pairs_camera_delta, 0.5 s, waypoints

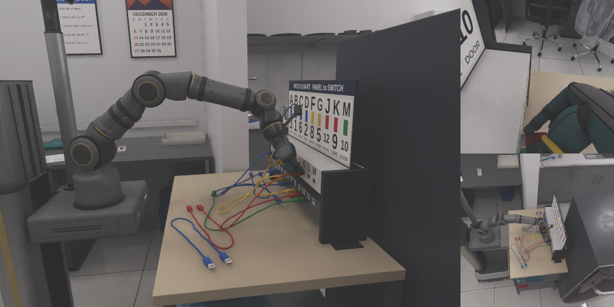R 191 49 828, 60 75 29, -22 50 -84, 3, tips 1 22 102, 15 37 104, 6 38 53. Base. Camera 394, -3 -97 -23

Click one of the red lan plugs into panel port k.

position x=+9 y=+0 z=+8 rotation rx=+2.2 ry=+2.5 rz=+0.8 grip=-3 thumb thumb_x=+16 thumb_y=+35 thumb_z=-16 index index_x=+9 index_y=-34 index_z=-28 middle middle_x=+0 middle_y=+0 middle_z=+0 | base forward=+0 left=+0 turn_left=+0.0
